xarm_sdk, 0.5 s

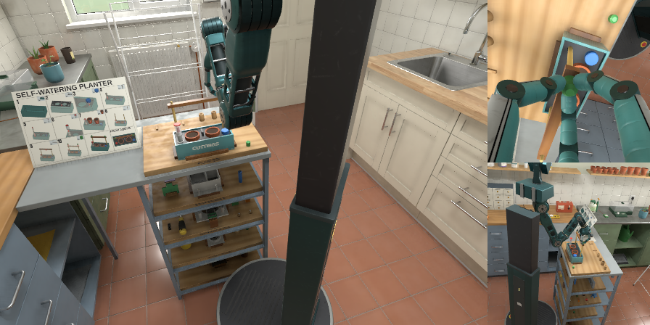R 338 -268 242, 1 -1 -100, -49 87 -2, 11, tips 0 -13 151, 13 7 152, -12 7 152. Base. Camera -188 588 661, 36 -71 -61, -90 -43 -4
arm.set_servo_cartesian([337.9, -267.9, 241.6, -179.1, 0.1, -150.6])
arm.set_gripper_position(62)
arm.move_thumb(0.0, -12.8, 150.6)
arm.move_index(12.7, 7.3, 151.6)
arm.move_middle(-11.9, 6.9, 151.8)
base.move(0.0, 0.0, 0.0)

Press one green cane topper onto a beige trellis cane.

arm.set_servo_cartesian([338.8, -267.8, 242.3, -180.1, -0.1, -150.7])
arm.set_gripper_position(55)
arm.move_thumb(0.0, 5.1, 140.3)
arm.move_index(-16.0, -6.5, 132.2)
arm.move_middle(16.9, -7.0, 131.3)
base.move(-0.2, 0.0, 0.0)
